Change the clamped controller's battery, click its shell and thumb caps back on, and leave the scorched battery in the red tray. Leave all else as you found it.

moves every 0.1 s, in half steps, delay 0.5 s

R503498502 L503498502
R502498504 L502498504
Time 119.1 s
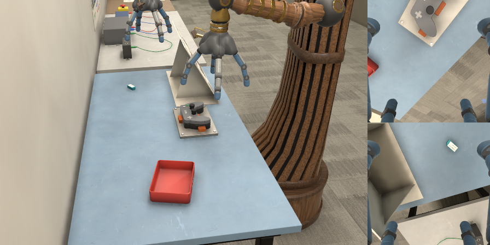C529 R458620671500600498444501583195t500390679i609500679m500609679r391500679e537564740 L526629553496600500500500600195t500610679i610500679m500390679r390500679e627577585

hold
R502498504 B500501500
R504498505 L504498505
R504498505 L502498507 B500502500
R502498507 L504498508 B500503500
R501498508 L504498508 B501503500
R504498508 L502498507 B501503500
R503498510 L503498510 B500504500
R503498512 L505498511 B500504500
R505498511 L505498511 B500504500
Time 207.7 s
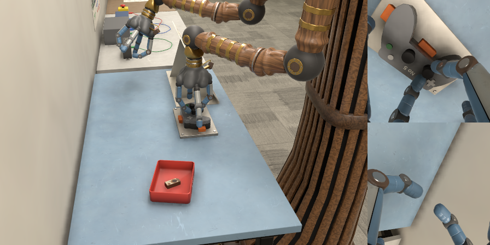C529 R436636649452582469413455519033t500474663i643500660m500526663r354500658e568587634 L508665570500600500599500515021t500520678i617500676m501479678r384500676e585592499

hold
L503496500
L503488500r499500499
L502476497
L503456490500500503500
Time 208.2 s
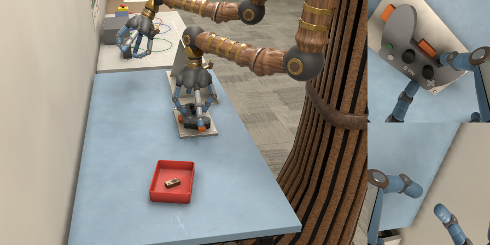C529 R436636649452582469413455519033t500474663i643500660m500526663r354500658e568587634 L508665570500600500599500515059t500540679i641500661m500461679r356500659e584592499

L502440480500500507500
L505444452501500513500
L507456421501498516500
L507474401500498520500e538494399
L506490393502500524500
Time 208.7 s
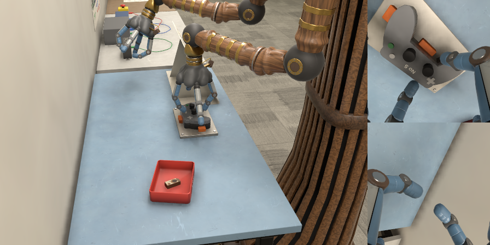C529 R436636649452582469413455519033t500474663i643500660m500526663r354500658e568587634 L508661570500600500599500515060t500540679i646500658m500460679r354500658e585592498

L505500390503500527500
L508504390502500528500
L508508393502500528500e557458381
L507512394502500528500e557450386
L507514394501500526500e558446399
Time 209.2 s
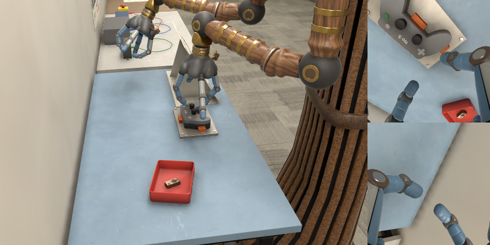C529 R436636649452582469413455519033t500474663i643500660m500526663r354500658e568587634 L508649552485599501598515515060t500540679i646500658m500460679r354500658e595591475

L507512394501500526500e559444412
L508512407500500520500e553448430
L507510421501500516500e542456449
L503506445
L503504468501500506500
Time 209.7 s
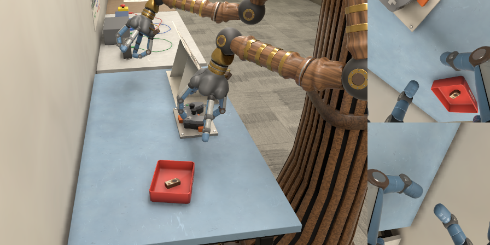C529 R436636648452582469413455519033t500474663i643500660m500526663r354500658e568587634 L509651525462592503591537516060t500540679i646500658m500460679r354500658e608582448

L503500485
hold
hold
L502500501
hold
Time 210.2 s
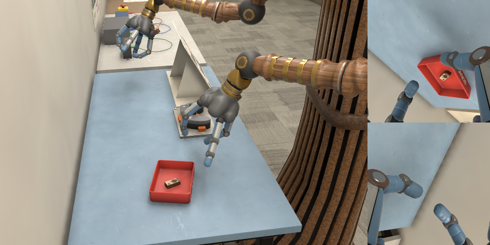C529 R436636648452582469413455519033t500474663i643500660m500526663r354500658e568587634 L509654502448585504584551516060t500540679i646500658m500460679r354500658e620569431

hold
L502500501
hold
hold
hold
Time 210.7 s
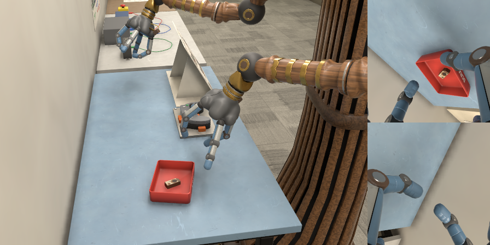C529 R436636648452582469413455519033t500474663i643500660m500526663r354500658e568587634 L509654500446584504584552517060t500540679i646500658m500460679r354500658e622568430

hold
hold
hold
hold
hold
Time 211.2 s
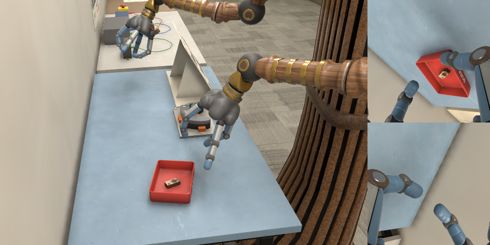C529 R436636648452582469413455519033t500474663i643500660m500526663r354500658e568587634 L509654500446584504584552517060t500540679i646500658m500460679r354500658e622568430

done
